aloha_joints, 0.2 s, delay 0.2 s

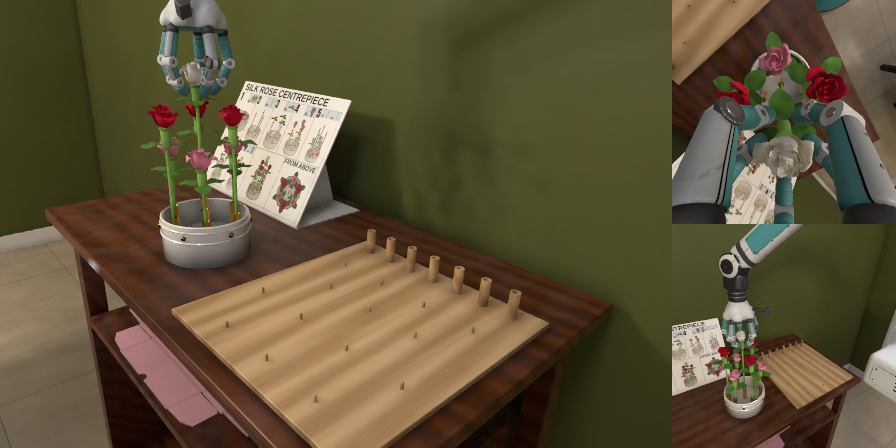R joints -35 42 87 1 54 -56, 546 345 311, -5 -1 -100, -1 100 -1, 39, tips 0 -28 146, 25 -8 146, 16 22 147, -16 22 146, -26 -8 146. Torso joints 839. Base. Camera 135 -471 418, 63 69 -37, 75 -66 3
[-0.609, 0.726, 1.515, 0.020, 0.947, -0.982, 0.25, 0.000, -0.028, 0.146, 0.025, -0.008, 0.146, 0.016, 0.022, 0.147, -0.016, 0.022, 0.146, -0.026, -0.008, 0.146, 0.839, 0.000, 0.000, 0.000]

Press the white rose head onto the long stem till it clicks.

[-0.609, 0.723, 1.512, 0.020, 0.952, -0.982, 0.47, 0.000, -0.046, 0.146, 0.044, -0.015, 0.146, 0.027, 0.038, 0.147, -0.027, 0.038, 0.146, -0.044, -0.015, 0.146, 0.839, 0.000, 0.000, 0.000]
